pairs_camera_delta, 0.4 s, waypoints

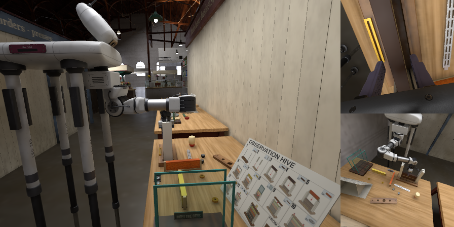R -23 170 1269, 5 98 19, 100 -6 4, 44. Base. Camera 560, -3 -98 -19

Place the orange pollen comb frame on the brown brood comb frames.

position x=+1 y=-17 z=-3 rotation rx=+0.0 ry=+0.2 rz=+0.0 | base forward=+0 left=+0 turn_left=+0.0
